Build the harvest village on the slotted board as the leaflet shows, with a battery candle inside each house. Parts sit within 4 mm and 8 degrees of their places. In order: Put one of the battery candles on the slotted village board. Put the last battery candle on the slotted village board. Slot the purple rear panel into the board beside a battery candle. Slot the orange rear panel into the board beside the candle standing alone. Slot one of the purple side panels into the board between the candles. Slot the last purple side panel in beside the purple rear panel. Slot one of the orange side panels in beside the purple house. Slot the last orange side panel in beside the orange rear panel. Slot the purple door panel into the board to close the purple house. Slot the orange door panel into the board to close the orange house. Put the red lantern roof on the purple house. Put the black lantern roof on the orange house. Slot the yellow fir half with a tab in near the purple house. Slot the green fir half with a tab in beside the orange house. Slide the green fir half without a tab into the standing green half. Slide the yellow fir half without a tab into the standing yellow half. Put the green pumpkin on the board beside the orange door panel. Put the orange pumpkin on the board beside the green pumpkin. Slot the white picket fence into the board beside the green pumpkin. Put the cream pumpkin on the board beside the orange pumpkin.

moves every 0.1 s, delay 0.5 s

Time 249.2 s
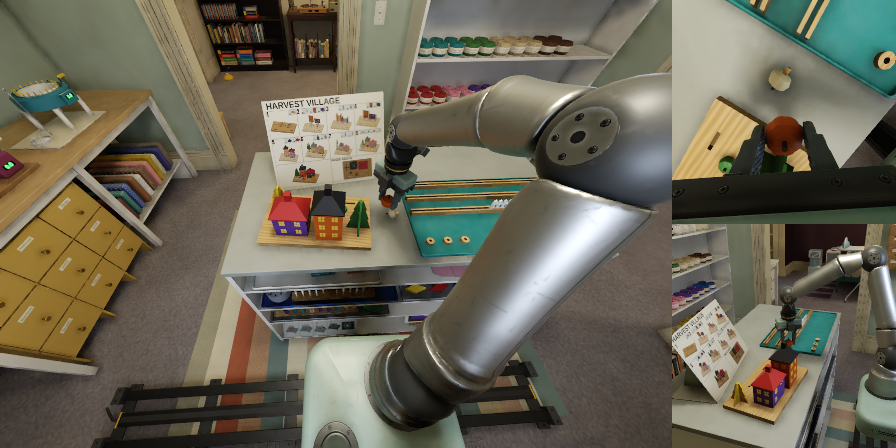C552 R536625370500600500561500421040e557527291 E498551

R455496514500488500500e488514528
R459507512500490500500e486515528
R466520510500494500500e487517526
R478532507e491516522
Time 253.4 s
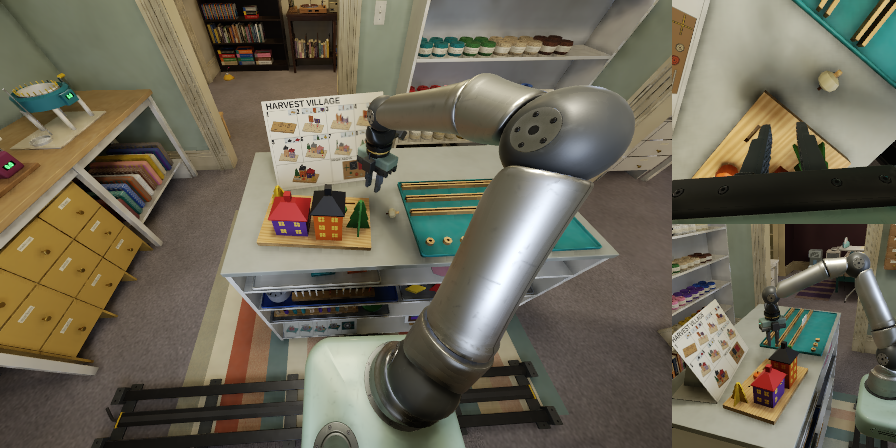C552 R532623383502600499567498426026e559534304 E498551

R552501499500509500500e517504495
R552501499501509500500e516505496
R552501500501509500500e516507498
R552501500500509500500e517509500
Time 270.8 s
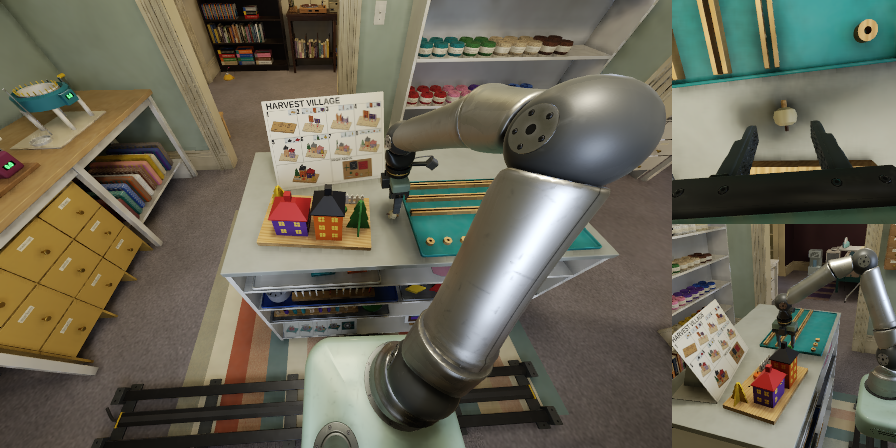C552 R547633374509600500503499400057e554530298 E498551

hold
R499512500500500500490
R498524500
R499525500
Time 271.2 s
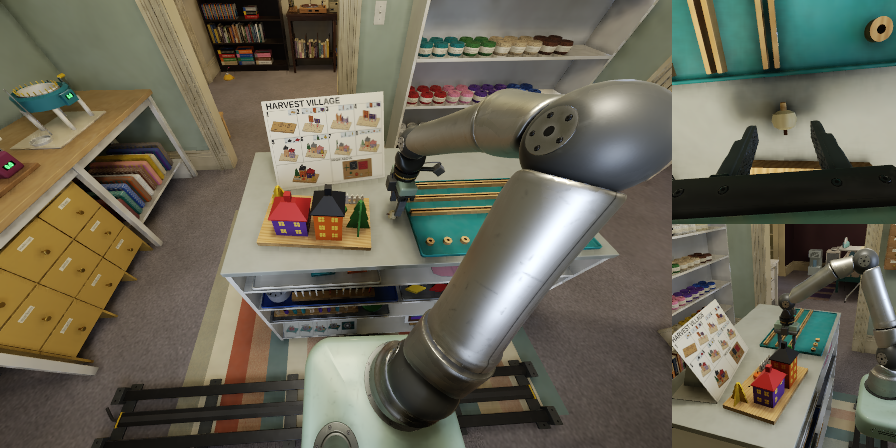C552 R548636374500600500505500400057e559530297 E498551

R500518500e507507509
R500510500
hold
hold
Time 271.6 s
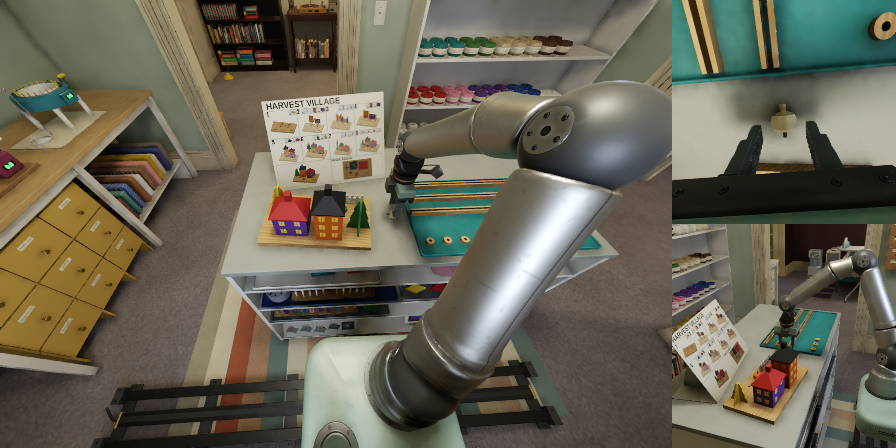C552 R548639374500600500505500400047e559531298 E498551

hold
R500500500500500500460
R500500500500500500460
R500500500500500500468
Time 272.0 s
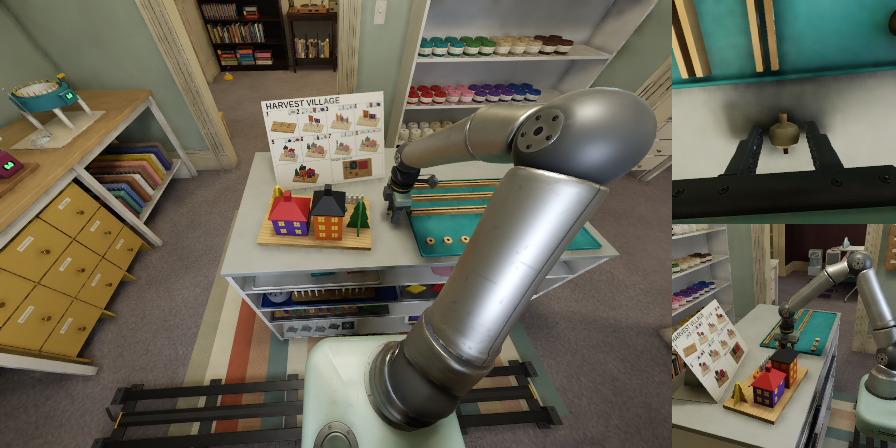C552 R547646374500600500505500400047e561534302 E498551

hold
hold
hold
R500489500500501500500
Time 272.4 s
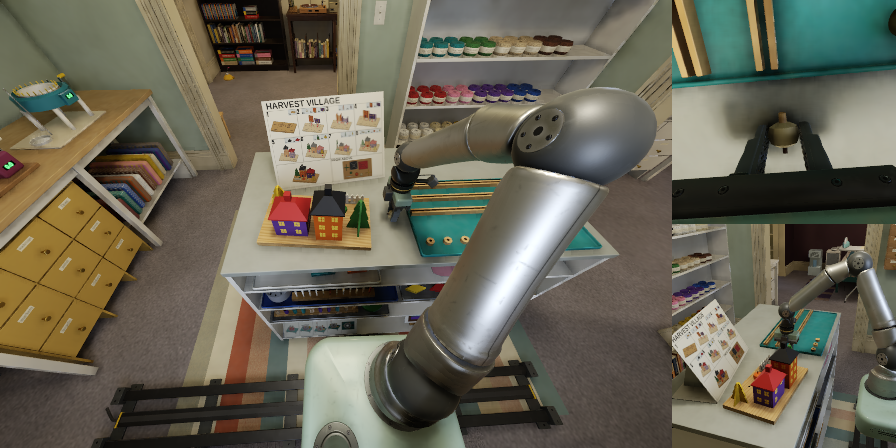C552 R547646374500600500505500400032e561534302 E498551

R500480500500503500500
R500485499500509500500
R501497500500516500500
R500502500500519501500
R500502500500519501500
R500502500500518500500
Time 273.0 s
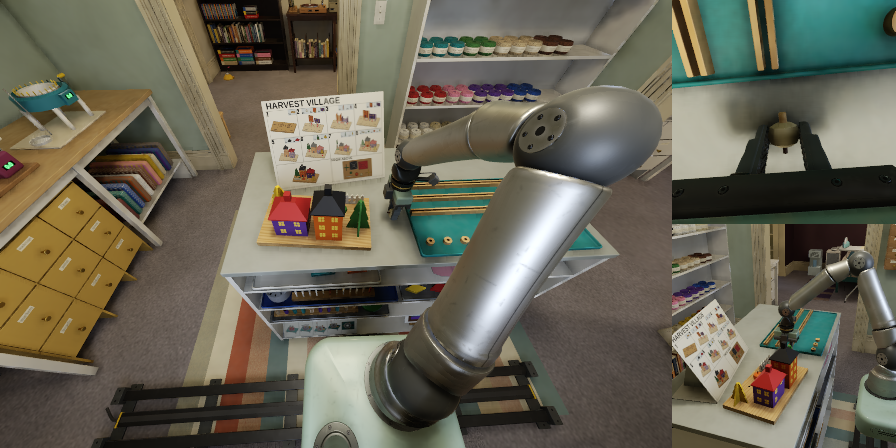C552 R547643374500600500504500400032e561533301 E498551

R500504500500517500500
R500508500500513500500
R500512500500508500500
R500510500
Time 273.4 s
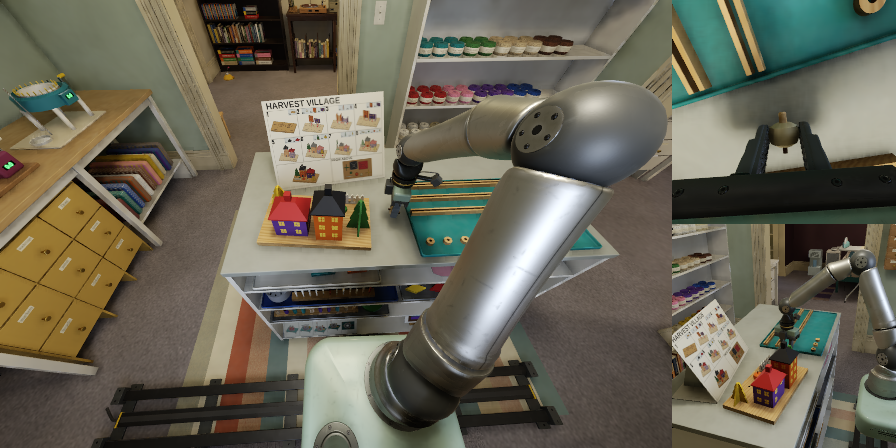C552 R548641374499600500480500402032e558531299 E498551

R500506500
hold
hold
R500500500
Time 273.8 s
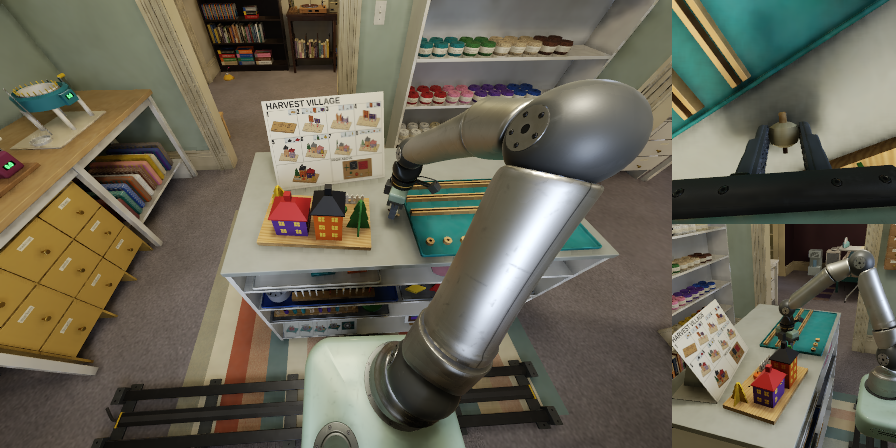C552 R548644374499600500459500409032e556531301 E498551

Re504501500
hold
hold
R500500500500500500517
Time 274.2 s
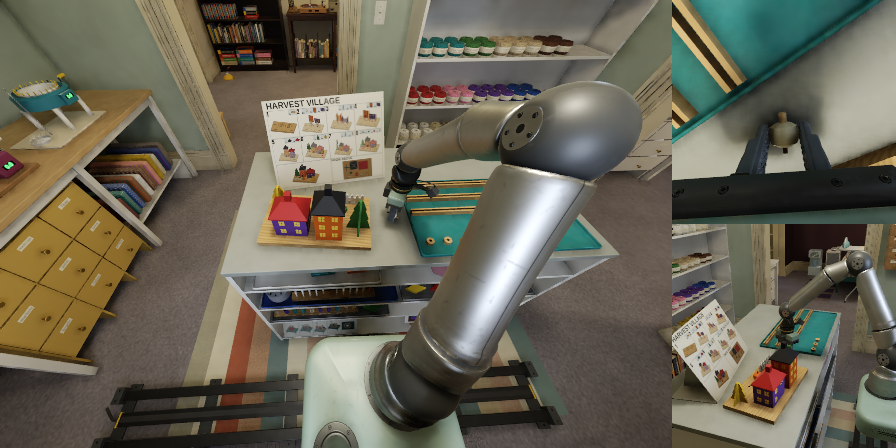C552 R548646374499600500457500410032e557532302 E498551

hold
hold
hold
R500498500500500500508
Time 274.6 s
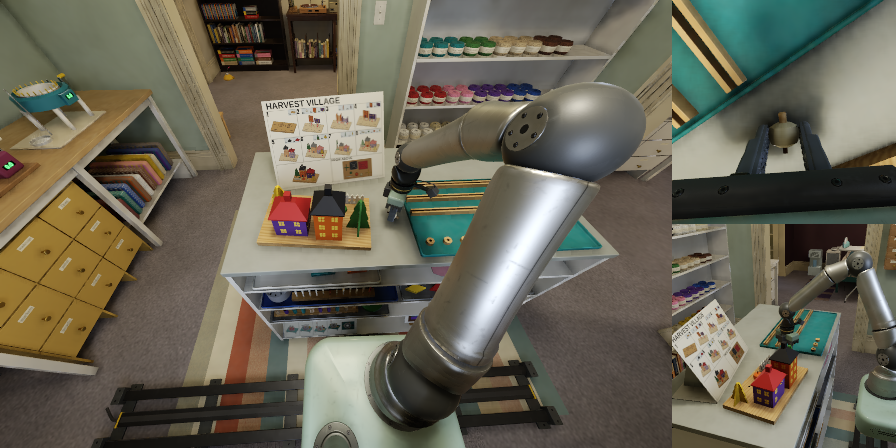C552 R548646374499600500457500410032e558533302 E498551

R499490501
R498482501499500498500
R497485501496500493500
R497492501494500488500
